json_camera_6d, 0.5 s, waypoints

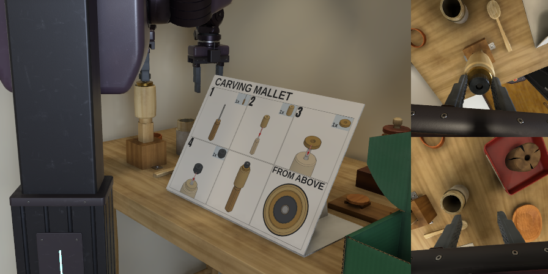R 7 -143 1517, -2 96 28, 90 -11 43, 56. L -160 -163 1380, -1 96 27, 17 27 -95, 38. Base. Camera 470, 1 -96 -27
{"right": {"position": [0.007, -0.143, 1.517], "rotation": [-0.440, -0.255, 0.861, 0.898, -0.108, 0.427], "gripper": 0.056}, "left": {"position": [-0.160, -0.163, 1.380], "rotation": [0.985, -0.034, 0.167, 0.170, 0.270, -0.948], "gripper": 0.038}, "base": [0.000, 0.000, 0.000]}

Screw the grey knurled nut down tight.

{"right": {"position": [0.007, -0.143, 1.516], "rotation": [-0.440, -0.255, 0.861, 0.898, -0.108, 0.427], "gripper": 0.056}, "left": {"position": [-0.159, -0.163, 1.381], "rotation": [0.732, -0.175, 0.659, 0.681, 0.207, -0.702], "gripper": 0.038}, "base": [0.000, 0.000, 0.000]}
